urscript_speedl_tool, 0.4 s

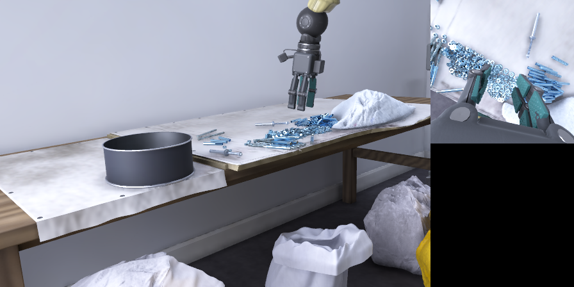R 248 157 1261, -12 99 12, 57 -3 82, 53. Camera 867, -1 21 98, 100 6 0

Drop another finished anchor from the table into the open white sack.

speedl(in_tool([0.214, 0.075, 0.043, 0.05, -0.24, -0.08]), a=5)
rq_move(127)
